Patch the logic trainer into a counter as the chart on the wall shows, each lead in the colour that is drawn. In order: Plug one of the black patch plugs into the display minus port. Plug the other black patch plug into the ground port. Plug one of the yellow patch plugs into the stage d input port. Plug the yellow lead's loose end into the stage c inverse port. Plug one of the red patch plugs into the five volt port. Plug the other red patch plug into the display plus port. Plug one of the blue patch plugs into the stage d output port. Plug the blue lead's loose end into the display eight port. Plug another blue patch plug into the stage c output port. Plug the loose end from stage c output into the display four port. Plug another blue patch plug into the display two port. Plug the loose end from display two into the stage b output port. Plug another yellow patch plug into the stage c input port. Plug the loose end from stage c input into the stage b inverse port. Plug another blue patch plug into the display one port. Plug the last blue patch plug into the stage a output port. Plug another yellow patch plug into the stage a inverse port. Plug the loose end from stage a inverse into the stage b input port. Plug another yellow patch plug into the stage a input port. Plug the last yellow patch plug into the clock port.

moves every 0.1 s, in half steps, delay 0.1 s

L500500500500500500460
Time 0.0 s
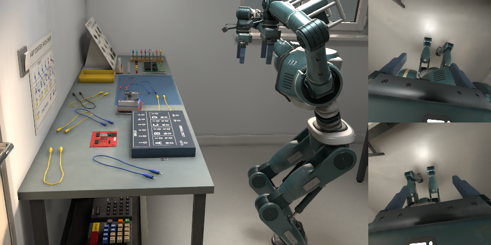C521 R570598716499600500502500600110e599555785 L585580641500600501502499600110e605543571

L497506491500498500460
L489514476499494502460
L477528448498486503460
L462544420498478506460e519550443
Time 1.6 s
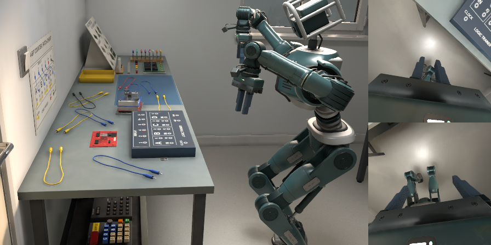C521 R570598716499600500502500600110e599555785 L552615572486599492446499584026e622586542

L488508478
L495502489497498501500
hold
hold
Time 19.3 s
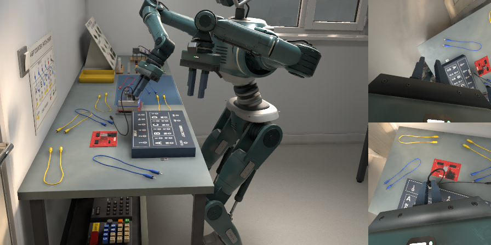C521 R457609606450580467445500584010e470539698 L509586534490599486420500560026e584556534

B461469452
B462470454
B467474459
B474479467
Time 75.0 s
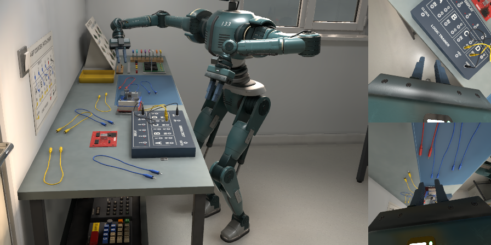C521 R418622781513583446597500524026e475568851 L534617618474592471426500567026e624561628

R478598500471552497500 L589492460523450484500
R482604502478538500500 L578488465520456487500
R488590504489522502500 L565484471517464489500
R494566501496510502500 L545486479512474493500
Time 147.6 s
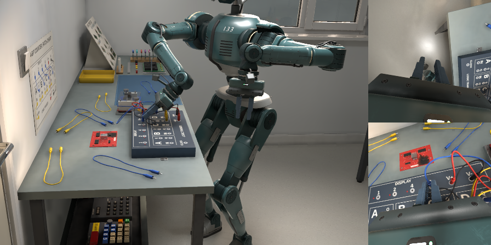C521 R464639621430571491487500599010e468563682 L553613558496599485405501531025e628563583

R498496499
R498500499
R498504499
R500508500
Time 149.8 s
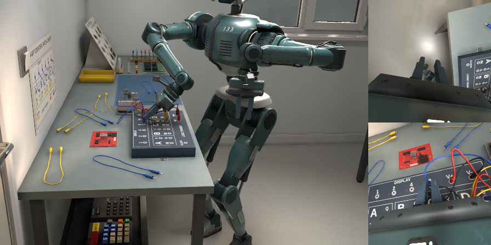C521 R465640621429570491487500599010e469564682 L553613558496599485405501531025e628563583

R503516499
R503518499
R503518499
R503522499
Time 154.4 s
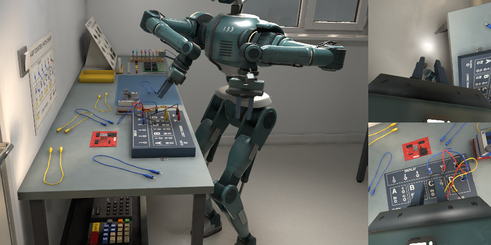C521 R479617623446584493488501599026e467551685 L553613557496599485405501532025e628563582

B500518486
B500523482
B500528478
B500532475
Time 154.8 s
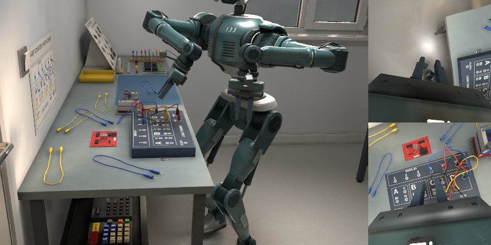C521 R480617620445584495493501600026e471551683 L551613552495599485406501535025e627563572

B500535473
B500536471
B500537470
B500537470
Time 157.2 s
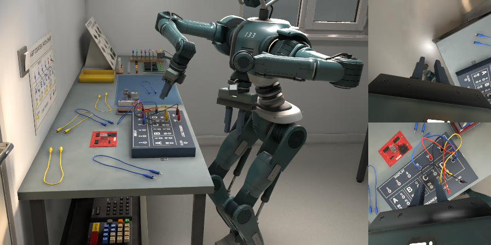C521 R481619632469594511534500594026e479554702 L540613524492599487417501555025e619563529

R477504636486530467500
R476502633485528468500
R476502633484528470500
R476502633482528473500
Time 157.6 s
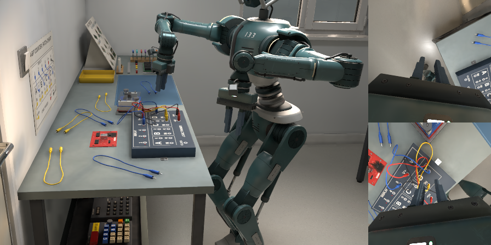C521 R477620660492600504553500585026e483559737 L540613524492599487417501555025e619563529

R476502633480528472500e576520646
R475500632479528474500e585516626
R471498630478530476500
R473502628477528477500
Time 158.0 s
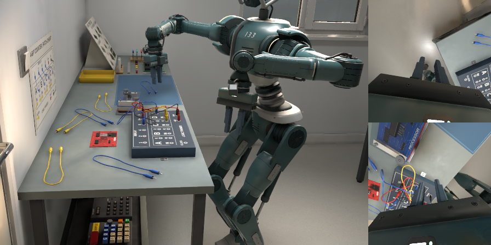C521 R472620688511599489569500572026e501563765 L540613524492599487417501555025e619563529

R473504628476528479500
R471506627476528479500
R468510628474526481500
R468516628473526482500
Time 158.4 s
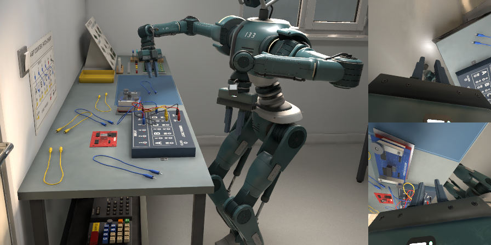C521 R465621719522591466584500555026e517566777 L540613524492599487417501555025e619563529

R469522626474526485500
R469534623473526487500
R467546618474524488500
R470560607477522492500
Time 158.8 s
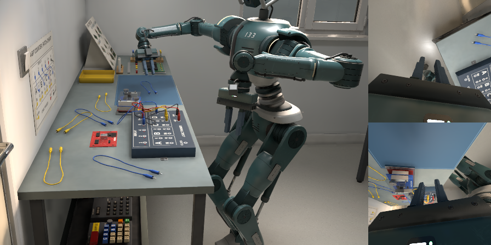C521 R460626742523581447592500540026e520568779 L540613524492599487417501555025e619563529

R472570592480518494500
R477576574486514496500
R481578554491510496500e433544449
R488566533494506498500e447542450
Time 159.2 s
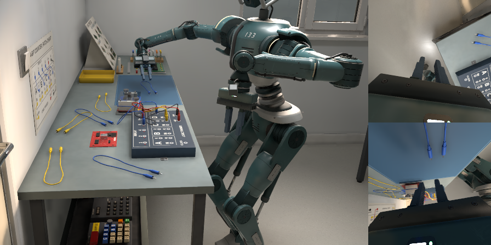C521 R456640760520572434596500528026e509574771 L540613524492599487417501555025e619563529

R492548516497504501500
R497526505
hold
R500502500
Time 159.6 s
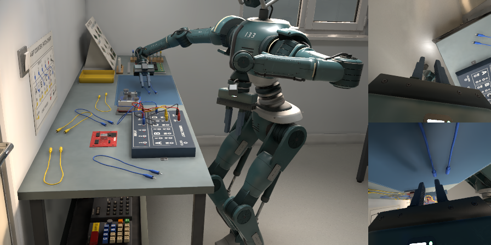C521 R455649763518570431596500526026e504580766 L540613524492599487417501555025e619563529

hold
hold
R511500505500498500500
R523500508501494498500
R520498506
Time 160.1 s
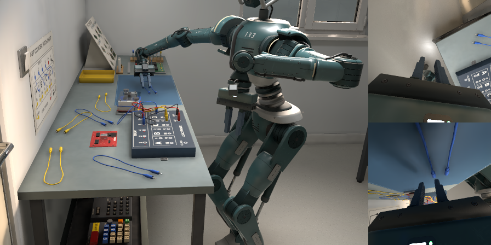C521 R458649764521571432596499529026e505579768 L540613524492599487417501555025e619563529

hold
R500500500
hold
hold
hold
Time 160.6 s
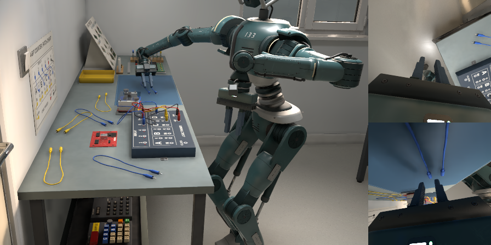C521 R458649764521571432596499529026e506578769 L540613524492599487417501555025e619563529

R501502498
R501506496
R503508492
R504508491499500502500
R504508493
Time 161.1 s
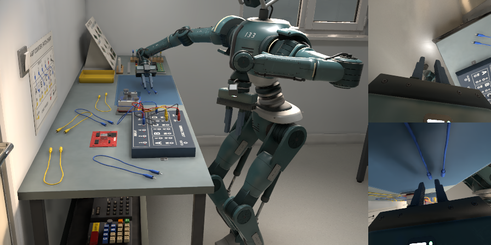C521 R458650763521571432596500529026e507578769 L540613524492599487417501555025e619563529

R503508495
R501510498500502500500
R500512500
R498512499
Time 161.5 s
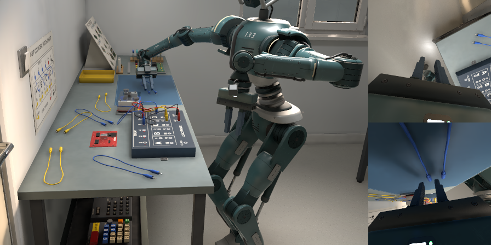C521 R459653762520571432596500528026e507578770 L540613524492599487417501555025e619563529

R498512499
R500512500
R500512500
R500512500
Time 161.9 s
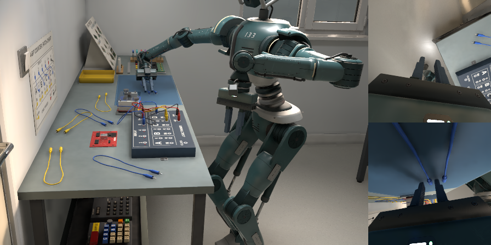C521 R459655762520571432596500528026e506580768 L540613524492599487417501555025e619563529

R500512500
R500500500
hold
hold
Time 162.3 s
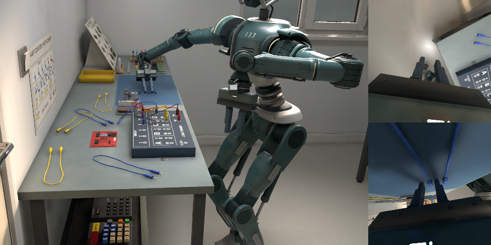C521 R459655762520571432596500528026e506581768 L540613524492599487417501555025e619563529

hold
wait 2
R500500500500500500474
hold
hold
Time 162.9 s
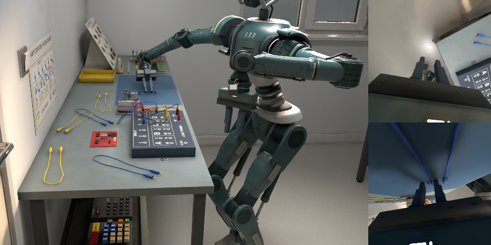C521 R459655762520571432596500528013e506581768 L540613524492599487417501555025e619563529

hold
hold
R500486500
R500468500
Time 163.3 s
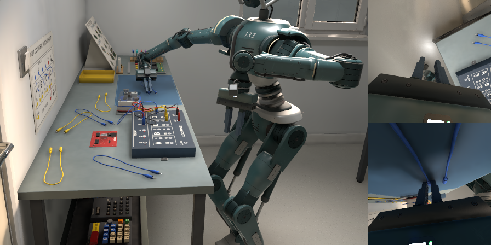C521 R459655762520571432596500528010e506580768 L540613524492599487417501555025e619563529

R502436494504500501500
R505406482508498503500
R510396459514498504500
R514404440520500506500
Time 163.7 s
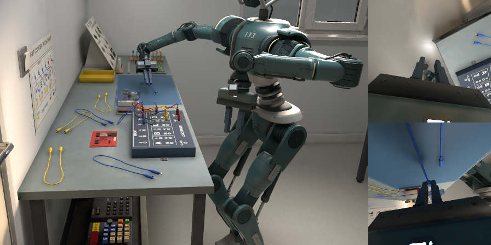C521 R460635756518576438596501529010e517570778 L540613524492599487417501555025e619563529

R517416420526500505500
R519424407532500507500
R519436392535498509500
R520452383535498509500
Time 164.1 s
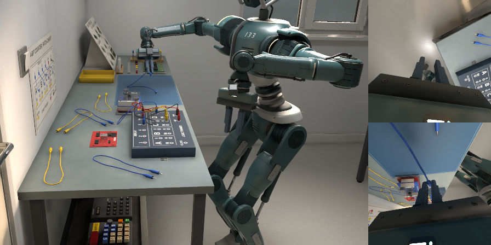C521 R462622739513588455596500529010e527567782 L540613524492599487417501555025e619563529

R521466377535500509500
R523476376537500510500
R521484375537500510500
R519490373537500510500e402488438 Le499500502
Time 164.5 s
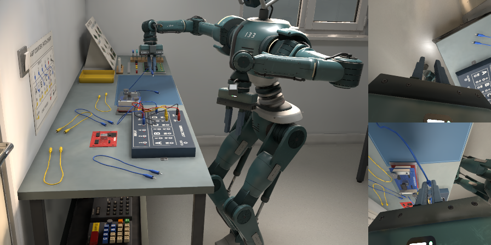C521 R466616713506598479596500529010e516566777 L540613524492599487417501555025e619563529

R519492373537500510500
R520494376537500513500
R521498375536500512500
R519498373536500512500
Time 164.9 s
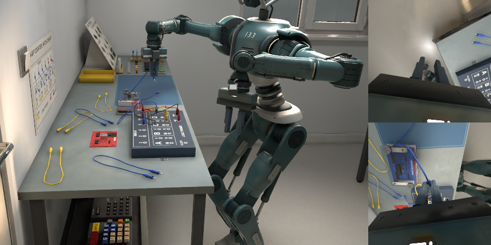C521 R470615687498600505595501530010e493562756 L540613524492599487417501555025e619563529

R519498373536500512500e415474328
R521500370536500512500e439454310
R521502370537500513500e468430299
R520502372537500513500e499430293
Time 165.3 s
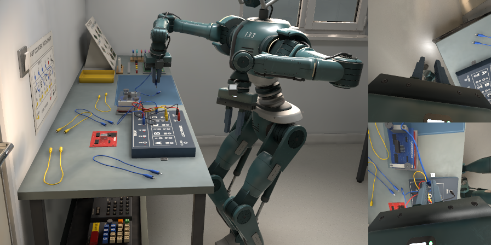C521 R474615660490595531596500530010e479553718 L540613524492599487417501555025e619563529

R518502372537500513500e523464292
R518508372540498512500e545506295
R520530383540498512500e566528306
R516566407540498512500e581554331
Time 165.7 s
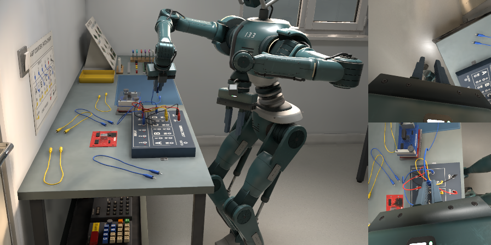C521 R477617635483580557596500529010e488551675 L540613524492599487417501555025e619563529

R509590443531498511500e570576376
R501594484516498506500e532578444
R493576514e499550494
R491546528
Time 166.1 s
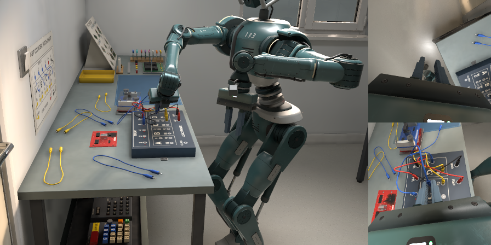C521 R477634629479570568596500530010e496565660 L540613524492599487417501555025e619563529

R493520522
R497506512
hold
hold
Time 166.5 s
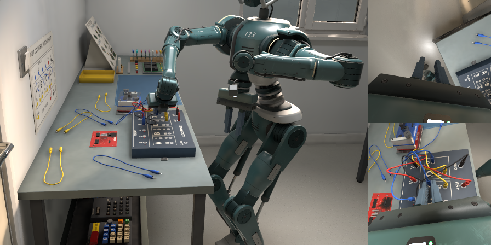C521 R476637632479571567595500530010e494565662 L540613524492599487417501555025e619563529

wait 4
R504508501
R508514503
R506518502
R502516501
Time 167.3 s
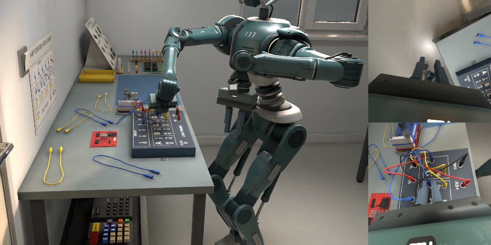C521 R477638632479571567595500530010e494566662 L540613524492599487417501555025e619563529

R500514500
R500512500
hold
R500504500
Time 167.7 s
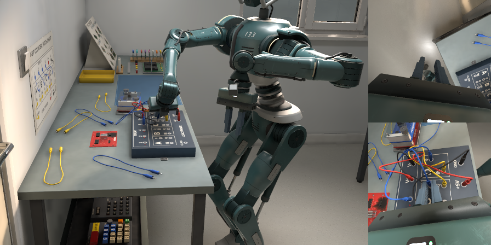C521 R477641632478571567595500530010e495568662 L540613524492599487417501555025e619563529

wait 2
R500504500
R500506500
R500510500
R500514500
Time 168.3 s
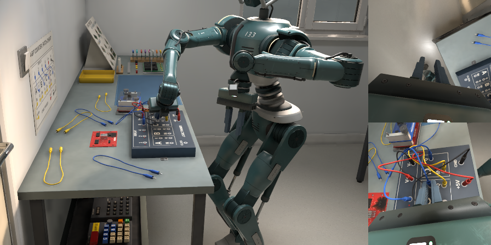C521 R477641632478570568595500530010e495568661 L540613524492599487417501555025e619563529

R501516498
R501518498
R501520498
R501522498
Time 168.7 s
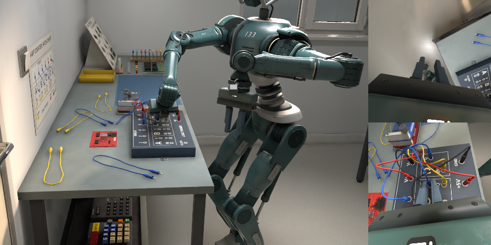C521 R477643632478569569595501530010e496570661 L540613524492599487417501555025e619563529

R501524498
R501526498
R502530497
R498502499498500499500
